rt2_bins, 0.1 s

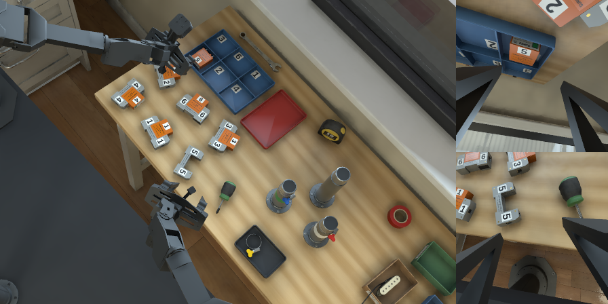R 289 -139 96, 62 20 -76, 29 -96 -1, 66. L 573 175 82, 71 -2 -71, 3 100 0, 66. Camera -3 -383 1352, 33 19 -93, 71 -70 11

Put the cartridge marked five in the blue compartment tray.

0 128 128 128 128 128 128 1 119 134 137 128 128 128 2
